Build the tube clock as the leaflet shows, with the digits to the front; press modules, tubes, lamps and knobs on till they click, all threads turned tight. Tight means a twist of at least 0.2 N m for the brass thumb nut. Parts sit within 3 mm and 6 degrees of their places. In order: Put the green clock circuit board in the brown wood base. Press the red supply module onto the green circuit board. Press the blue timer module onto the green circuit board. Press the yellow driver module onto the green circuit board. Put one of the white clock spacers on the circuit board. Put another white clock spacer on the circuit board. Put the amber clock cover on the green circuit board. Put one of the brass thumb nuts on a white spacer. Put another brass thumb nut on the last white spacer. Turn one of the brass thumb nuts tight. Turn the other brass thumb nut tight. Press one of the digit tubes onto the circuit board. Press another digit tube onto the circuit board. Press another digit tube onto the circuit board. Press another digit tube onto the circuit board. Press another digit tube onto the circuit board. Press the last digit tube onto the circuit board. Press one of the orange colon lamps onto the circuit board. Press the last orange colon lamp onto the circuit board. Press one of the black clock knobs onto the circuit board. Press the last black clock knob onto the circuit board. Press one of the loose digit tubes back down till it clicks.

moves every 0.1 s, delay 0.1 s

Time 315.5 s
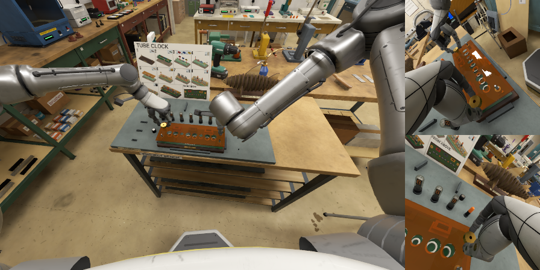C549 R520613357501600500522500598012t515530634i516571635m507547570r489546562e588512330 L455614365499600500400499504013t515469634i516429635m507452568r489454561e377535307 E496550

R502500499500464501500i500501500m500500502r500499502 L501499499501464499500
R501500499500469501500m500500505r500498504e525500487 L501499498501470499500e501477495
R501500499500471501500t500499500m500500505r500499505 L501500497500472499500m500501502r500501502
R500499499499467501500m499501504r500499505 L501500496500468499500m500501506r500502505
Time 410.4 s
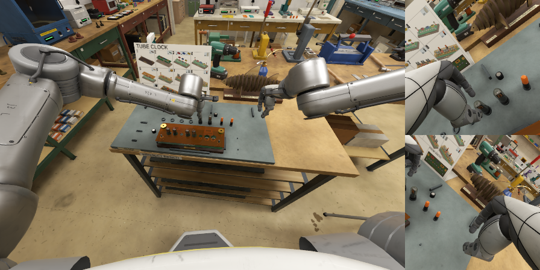C549 R560595364500600500493500600010t515532634i517570635m507547580r489543571e631507294 L497615385500600500490500401016t515472634i516427635m507453580r489457572e413538328 E496550

L499512498
L499507499
L499506499
hold
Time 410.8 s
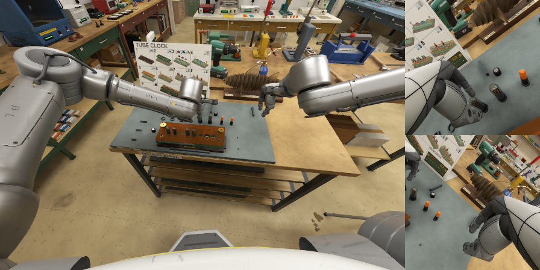C549 R560593364500600500493500600010t515532634i517570635m507547580r489543571e631505293 L497618385500600500490500401016t515472634i516427635m507453580r489457572e414539328 E496550

L500500499
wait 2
Lt500499500
Lt501496500i500504500
hold
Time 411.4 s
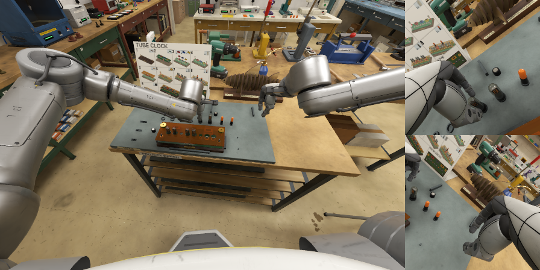C549 R560593364500600500493500600010t515532634i517570635m507547580r489543571e631506293 L497619385500600500490500401015t515471634i516427635m507453580r489457572e414540329 E496550

Lt501496500i500504500
Lt500497500i500504500
Lt500497500i500504500
Lt500497500i500504500
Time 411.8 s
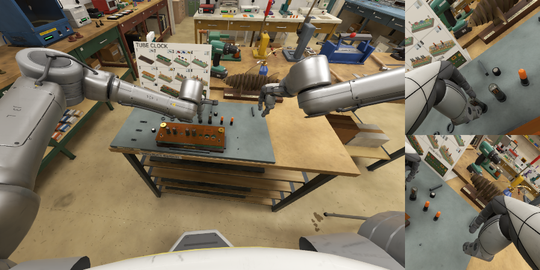C549 R560593364500600500493500600010t515532634i517570635m507547580r489543571e631506293 L497619385500600500490500401008t516466634i516432635m507453580r489457572e414540329 E496550

Lt500501500i500501500
Lt501487496i502513496m500500499r500500498
Lt503474490i505525489m500500496r500500497
L499498499t504465484i507533483r500500497
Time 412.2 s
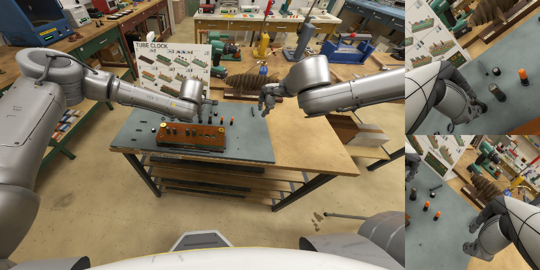C549 R560593364500600500493500600010t515532634i517570635m507547580r489543571e631506293 L497619385500600500490500401005t516465634i517435635m507453579r489457570e414540329 E496550

L499493499t504467485m500500497r500500497
L499486497t504467485m500500497r500500497
L501477489t504467485m500500497r500500497
L503470480t504467485m500500497r500499497
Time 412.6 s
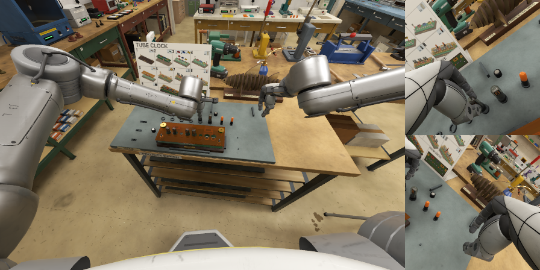C549 R560593364500600500493500600010t515532634i517570635m507547580r489543571e631506293 L497615385500600500490500401004t516464634i517436635m507452574r489457566e413538328 E496550

L506469469t504467484m500500497r500499497e498478497
L508472460501501500500t504467484m500500497r500499497e499479497
L510479454t504467485m500500497r500499497e501483498
L510484452500501500500t504467485m500500497e503488499
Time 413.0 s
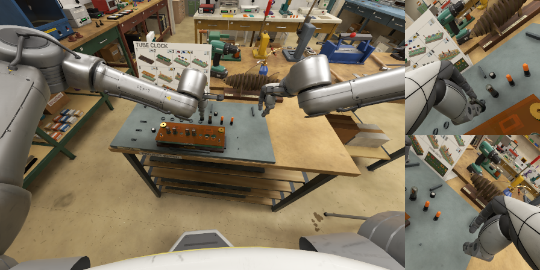C549 R560593364500600500493500600010t515532634i517570635m507547580r489543571e631506293 L500603371501600502489502401004t516464633i517436635m507452571r489455562e412530327 E496550

L510492453500501500500t504467485m500499498r500499498e506495501
L509499458t504467485r500498499e508499502
L506508471t504467485
L502513484499501500500t504467485
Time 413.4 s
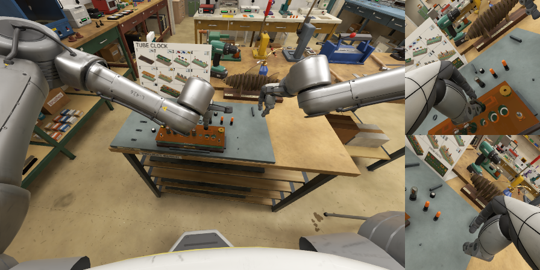C549 R560593364500600500493500600010t515532634i517570635m507547580r489543571e631505294 L504601354501600502488502401004t516464633i517436635m507451568r489453560e413526327 E496550

L500509494t504467485
Lt504467485
L499500499t504467485
Lt504467485
Lt504467485
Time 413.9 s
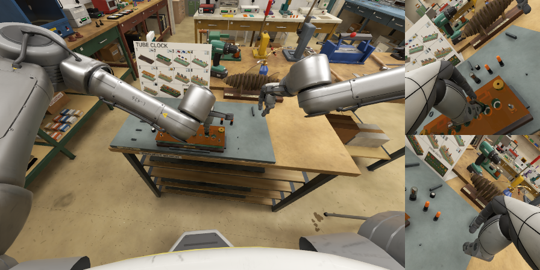C549 R560593364500600500493500600010t515532634i517570635m507547580r489543571e631505293 L504604352501600501487502401004t516464633i517436635m507451568r489453560e414529328 E496550

Lt504467485
L499500499500499500500t504467485
L500502498501496499500t504467485
L500504498501496498500t504467485
L499505498t504467485
